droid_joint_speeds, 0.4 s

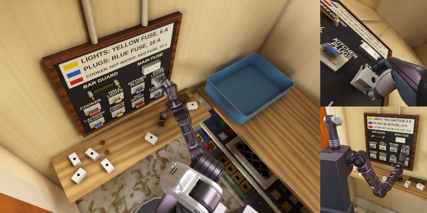R joints -1 22 30 100 -5 20 31, 492 -440 1083, 97 -24 -1, 0 -2 100, 34, tips 12 13 104, 20 59 105, 4 60 104, -8 36 48, -18 35 43. Torso joints 700. Base. Camera 95 136 1906, 30 -46 -83, -76 -65 8

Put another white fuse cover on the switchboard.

[-0.26, -0.09, 0.12, 0.31, 0.03, -0.23, 0.02, 0.23, 0.002, -0.022, 0.000, 0.000, 0.040, 0.000, 0.003, 0.040, 0.005, 0.000, -0.004, 0.009, -0.001, -0.005, 0.010, 0.000, 0.000, 0.000, -0.001]
